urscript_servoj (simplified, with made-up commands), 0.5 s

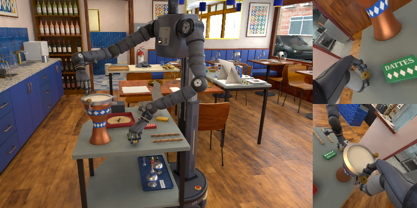R joints 59 19 -56 52 87 -72 -68, 625 -94 296, 0 0 -100, 5 100 0, 21, tips 15 28 124, 24 64 125, 6 64 125, -10 43 56, -22 42 51. L joints 8 27 -52 78 -13 -42 68, 436 177 24, 0 0 -100, -100 -4 0, 18, tips 15 -32 123, 24 -65 124, 6 -66 125, -9 -40 63, -21 -39 57. Torso joints 929. Base. Camera 1029 1344 666, -51 -81 -30, -85 53 0
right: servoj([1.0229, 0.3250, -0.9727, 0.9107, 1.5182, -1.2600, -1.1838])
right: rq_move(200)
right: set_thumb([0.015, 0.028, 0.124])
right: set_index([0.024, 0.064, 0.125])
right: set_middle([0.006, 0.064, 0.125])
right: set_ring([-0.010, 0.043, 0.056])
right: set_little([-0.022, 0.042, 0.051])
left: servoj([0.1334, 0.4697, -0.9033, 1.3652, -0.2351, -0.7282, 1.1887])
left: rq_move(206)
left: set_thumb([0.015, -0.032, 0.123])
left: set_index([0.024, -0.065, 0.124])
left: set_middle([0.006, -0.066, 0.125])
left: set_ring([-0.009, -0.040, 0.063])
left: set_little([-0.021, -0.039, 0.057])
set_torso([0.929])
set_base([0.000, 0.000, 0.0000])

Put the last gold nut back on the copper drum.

right: servoj([1.0226, 0.3234, -0.9729, 0.9068, 1.5183, -1.2593, -1.1872])
right: rq_move(238)
right: set_thumb([0.015, 0.035, 0.122])
right: set_index([0.023, 0.061, 0.124])
right: set_middle([0.006, 0.062, 0.124])
right: set_ring([-0.010, 0.042, 0.059])
right: set_little([-0.021, 0.041, 0.053])
left: servoj([0.1397, 0.5215, -0.8662, 1.7067, -0.1474, -1.0667, 1.1500])
left: rq_move(246)
left: set_thumb([0.017, -0.050, 0.117])
left: set_index([0.022, -0.056, 0.122])
left: set_middle([0.006, -0.054, 0.120])
left: set_ring([-0.009, -0.040, 0.059])
left: set_little([-0.020, -0.040, 0.053])
set_base([0.000, 0.000, -0.0004])
